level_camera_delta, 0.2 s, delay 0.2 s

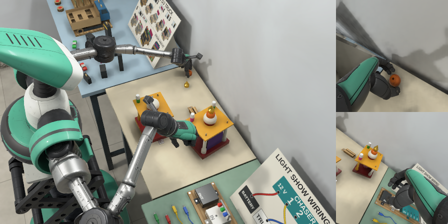R 49 982 680, 0 100 0, 92 0 39, 25, tips 14 27 125, 24 67 125, 6 67 125, -10 41 66, -21 39 59. L 106 1247 1310, 20 98 -2, -12 0 -99, 45, tips 15 -17 124, 24 -77 125, 6 -77 125, -10 -40 66, -21 -39 60. Base. Camera 1265, 0 77 64, 100 0 0

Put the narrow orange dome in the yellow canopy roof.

R500500500500500500499t500500500i500500500m500500500r500500499l500500500 L499506500500500500501t500499500i500500500m500500500r500500500l500500500 B500500500
